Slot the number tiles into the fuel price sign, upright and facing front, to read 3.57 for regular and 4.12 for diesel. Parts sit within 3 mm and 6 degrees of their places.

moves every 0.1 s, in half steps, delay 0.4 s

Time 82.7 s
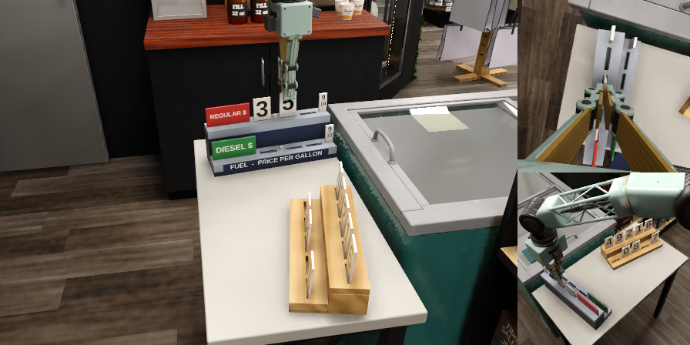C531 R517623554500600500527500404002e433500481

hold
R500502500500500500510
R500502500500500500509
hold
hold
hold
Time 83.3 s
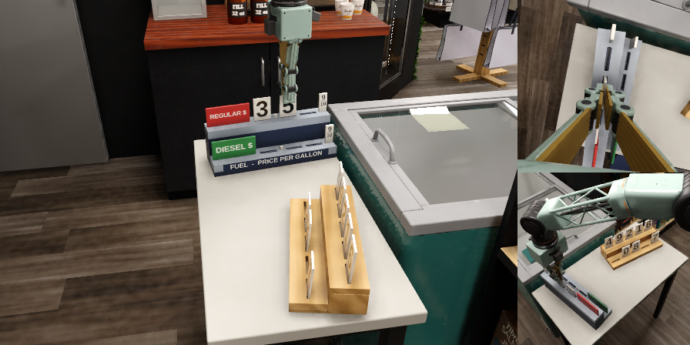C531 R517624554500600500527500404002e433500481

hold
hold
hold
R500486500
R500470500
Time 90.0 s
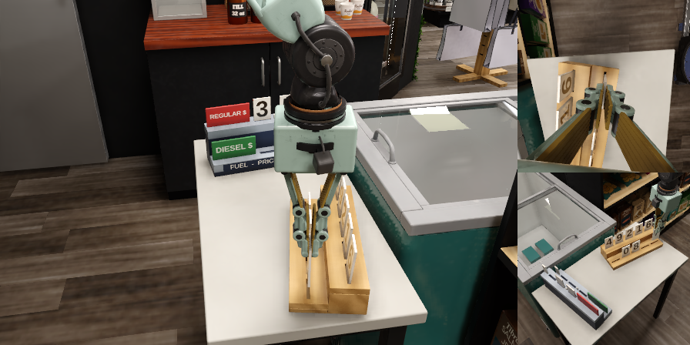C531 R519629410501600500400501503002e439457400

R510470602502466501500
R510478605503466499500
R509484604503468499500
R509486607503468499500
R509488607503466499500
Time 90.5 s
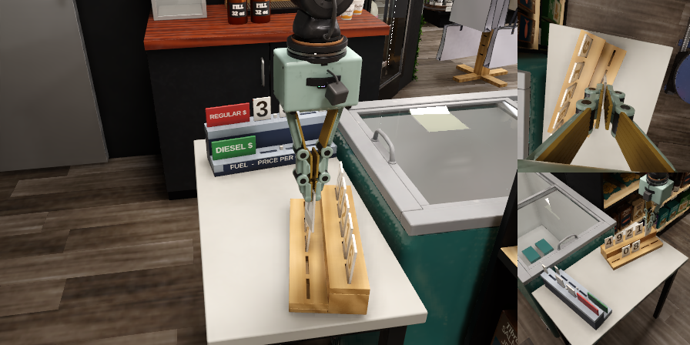C531 R521613431500600499403500474002e433453411

R509486607503466499500
R510486605503468499500
R510486605503468499500
R509488604503468499500
R509486604503468499500
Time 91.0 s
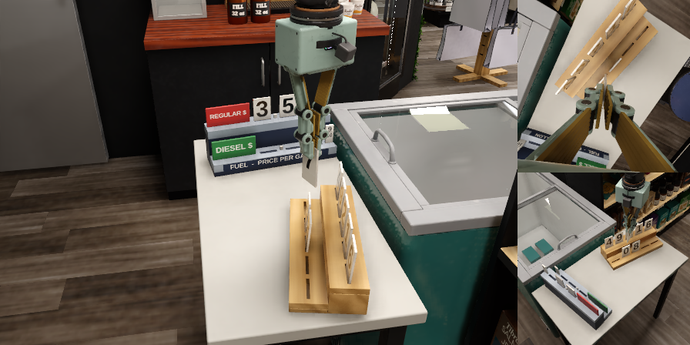C531 R523609461500600499416499445002e432458426

R510488605503468499500
R510486605503468499500
R509486607503468499500
R508486606503468499500
R509488604503468499500
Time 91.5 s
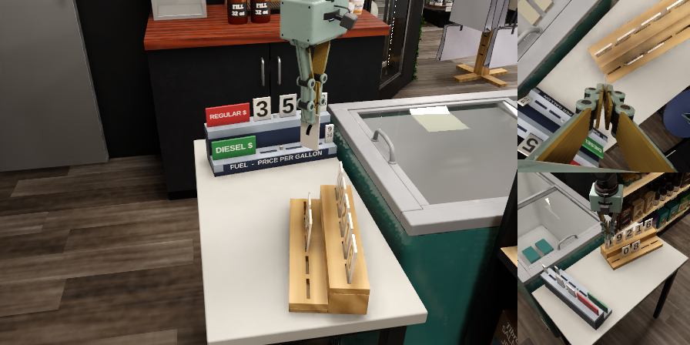C531 R526605490500600498437498422002e433466442

R511488603504466498500
R510488605504466498500
R509488604503468499500
R510488605503468499500
R511492603503468499500
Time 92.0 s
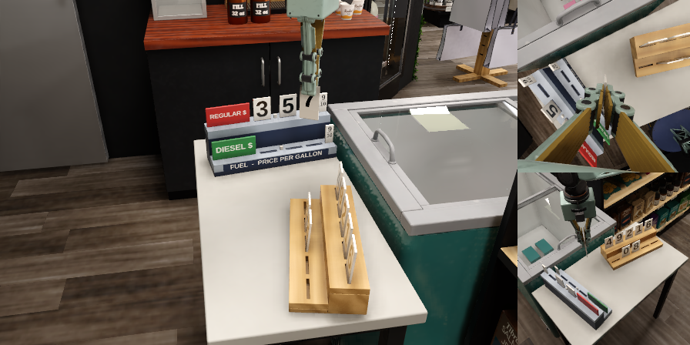C531 R528601519500600498465498406002e435479458

R510498602503468499500
R510512591504470498500
R509528574503468499500
R508546545503468499500
R505564519503468499500
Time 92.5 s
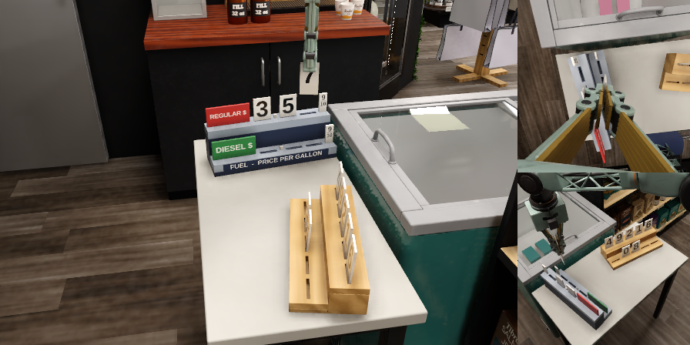C531 R530597548499600499496498400002e438502476

R503558502503476499500
R504544498503486499500
R501524498503494499500
hold
hold
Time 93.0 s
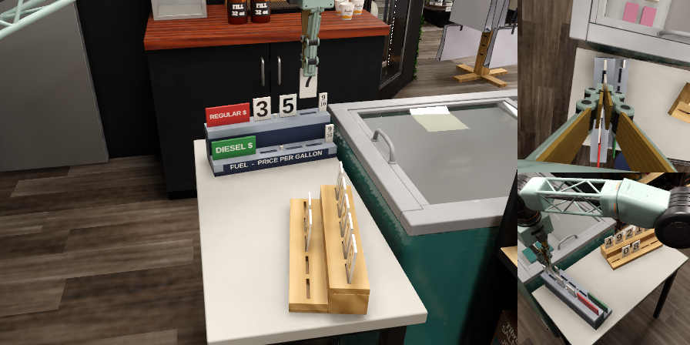C531 R531609559500600499524499403002e441519483

hold
R501512498
R503520499500498500500
R502526501
R500524500
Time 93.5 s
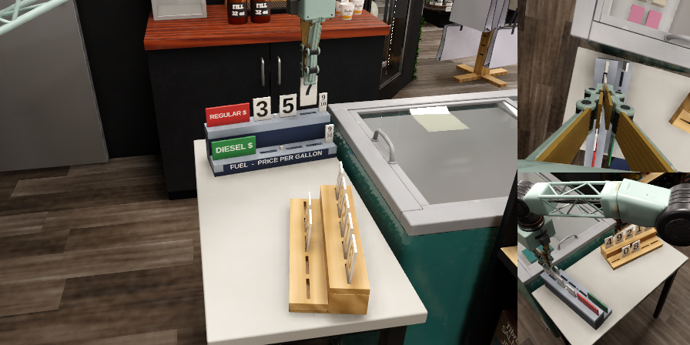C531 R531613558500600500527500404002e440517483

R500522500
R500522500
R500522500
R500522500
R500516500
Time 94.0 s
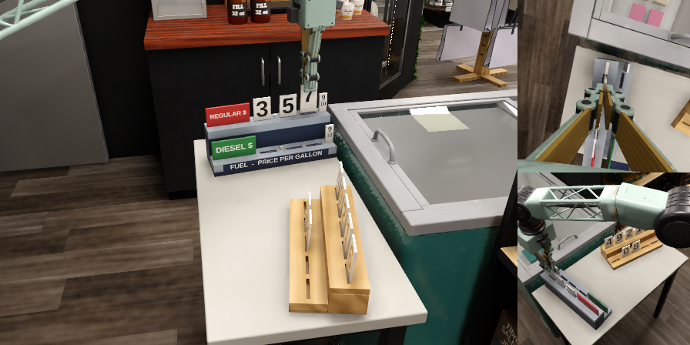C531 R531619558500600500528500404002e441519483

R500512500
R500506500
R500502500
hold
hold
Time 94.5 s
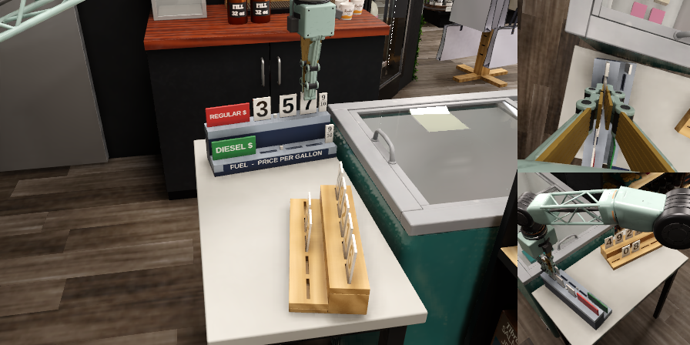C531 R531624558500600500528500404002e441521483

hold
R500502500500500500510
R500502500500500500509
hold
hold
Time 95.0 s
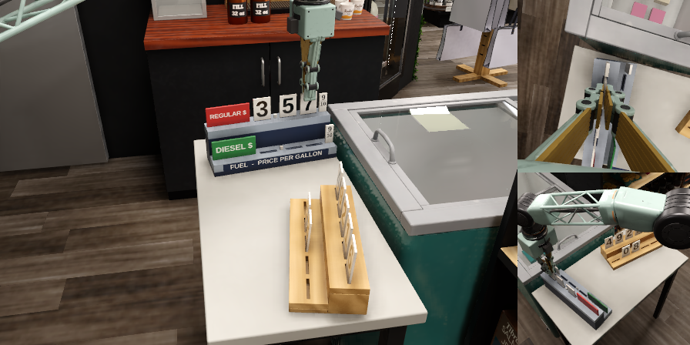C531 R531624558500600500528500404002e442521483

hold
hold
hold
hold
R500486500
